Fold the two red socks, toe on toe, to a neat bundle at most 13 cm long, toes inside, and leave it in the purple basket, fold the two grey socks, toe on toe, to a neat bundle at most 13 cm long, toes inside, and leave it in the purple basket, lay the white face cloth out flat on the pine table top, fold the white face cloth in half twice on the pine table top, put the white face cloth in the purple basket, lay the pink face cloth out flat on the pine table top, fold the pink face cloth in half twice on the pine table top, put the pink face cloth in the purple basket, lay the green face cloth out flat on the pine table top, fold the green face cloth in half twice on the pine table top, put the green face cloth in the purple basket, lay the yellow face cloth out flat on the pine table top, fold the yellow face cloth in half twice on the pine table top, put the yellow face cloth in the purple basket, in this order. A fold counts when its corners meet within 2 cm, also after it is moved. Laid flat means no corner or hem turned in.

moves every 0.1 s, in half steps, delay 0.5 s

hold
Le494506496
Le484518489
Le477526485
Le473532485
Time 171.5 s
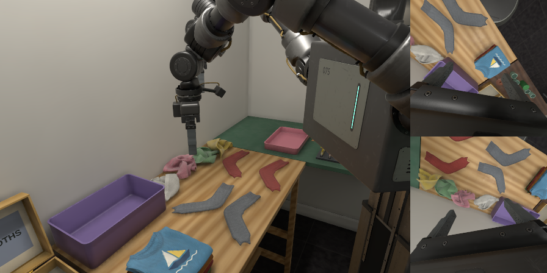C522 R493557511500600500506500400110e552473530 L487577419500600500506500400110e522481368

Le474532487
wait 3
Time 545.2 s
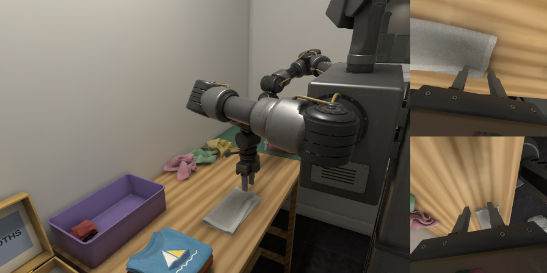C522 R557632526481594472583500444039e622543570 L537653481503600504560495580043e498550443

L498524500e504532500
L498526496e500534496
L498522500e502524498
L502518500e502518498
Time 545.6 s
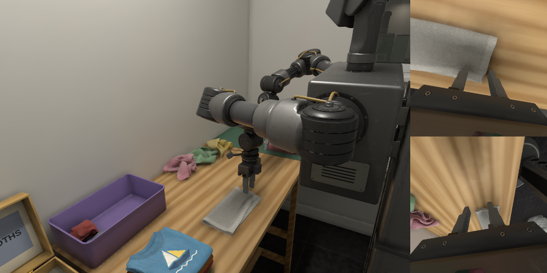C522 R557632526481594472583500444039e622542570 L538659483497600495559506581043e506557448

hold
hold
hold
L500504498500500500496
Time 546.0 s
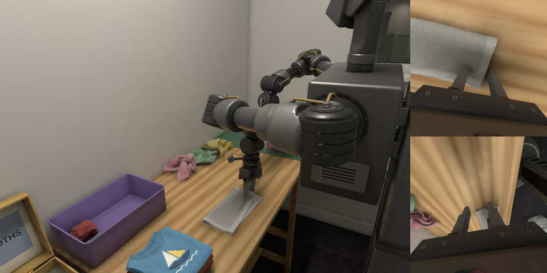C522 R557632526481594472583500444039e622542570 L538664484495600493559509580043e508564449

hold
L498504496
L496504494502500498506
L496504492502500498506
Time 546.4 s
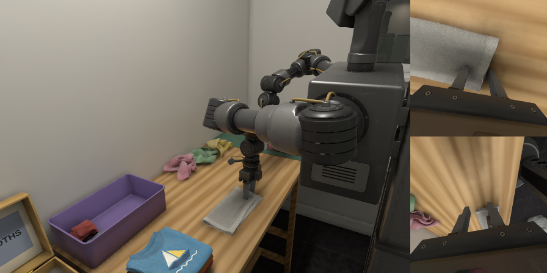C522 R558632526481594472583500444039e622542570 L538666484495600493559509580044e509566449

L494504492500500500506
L494504492500500500506
L494504490500500500506
L494504490500500498506
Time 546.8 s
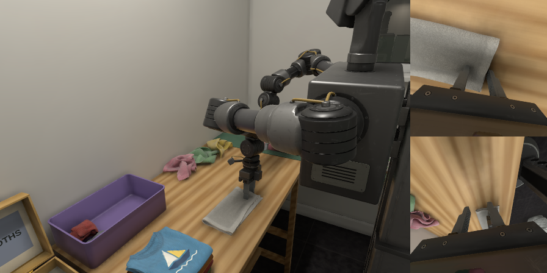C522 R558632526481594472583500444039e622542570 L538666483494600492559510580040e509566449

L492504490500500498506
L492504492500500500506
L494504492500500500506
L496504494500500500506
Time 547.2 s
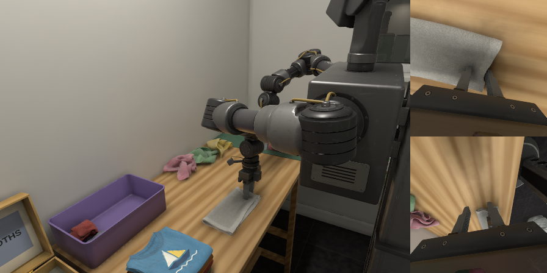C522 R558632526481594472583500444039e622542570 L537666482494600493559509580032e508565448

L496504494500500500506
L496504496500500500506
L498504496500500500506
L498504498500500500506
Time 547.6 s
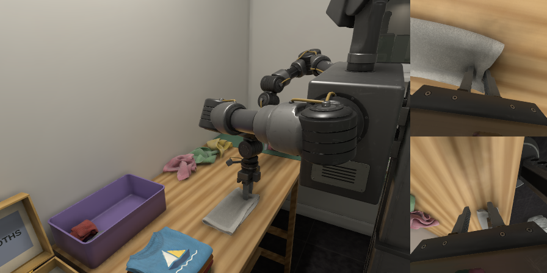C522 R558632526481594472583500444039e622542570 L536666481495600493559509580023e506565447

L500504498500500500506
L500504500500500500506
hold
L500504500500500498506
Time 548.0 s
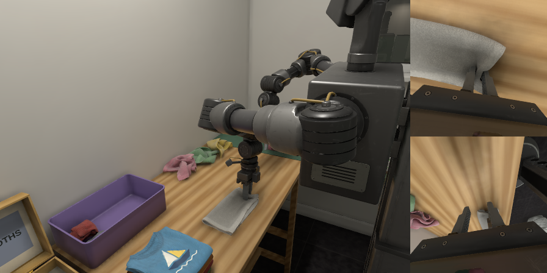C522 R557632526481594472583500444039e622542570 L536666480495600493559509580016e505565447

hold
hold
L498498498504500498500
L496490496506500496500
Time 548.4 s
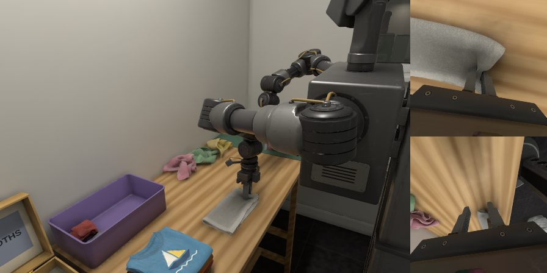C522 R557632526481594472583500444039e622542570 L536665480494600492559509580013e505565447

L494482494506500496506
L492474490506500496500
L487462482508500494506
L483452473510500492500
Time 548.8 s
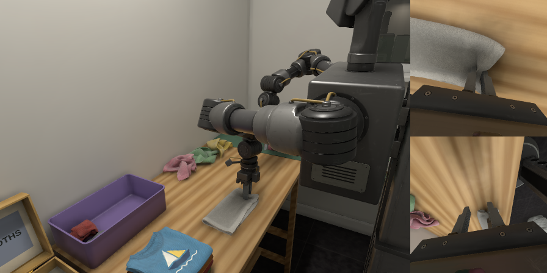C522 R557632526481594472583500444039e622542570 L536665480495600493559509580012e505565446

L477450469512500490500
L479454471512500490500
L487470482
hold
